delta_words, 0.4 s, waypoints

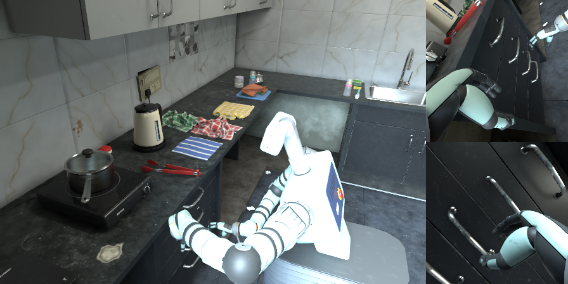R 26 1081 1153, -57 79 24, -75 -61 24, 39, tips 13 13 104, 18 65 105, 3 65 105. L -97 844 847, 0 100 0, 29 0 -96, 43, tips 13 -11 105, 18 -67 105, 3 -67 105. Base. Camera 1597, 1 45 89, 100 -2 0

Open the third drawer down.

R left 30 down 15 near 9 tipaway 1 cw 2 tipleft 9 close 3t500502500i500498500m500499500 L right 0 tipaway 0 open 1t500499500i500501500m500500500 B500500500
